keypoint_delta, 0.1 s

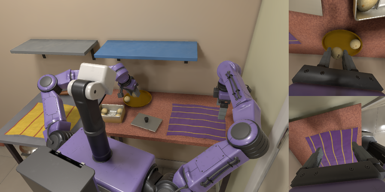R 325 627 721, 0 100 0, -23 -1 -97, 94. L -94 656 931, 29 89 36, -86 7 51, 37. Base. Camera 1536, -4 59 81, 100 6 0

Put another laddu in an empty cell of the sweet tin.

R500500500500500500500500500 L459493463488508483484509494 B500500500
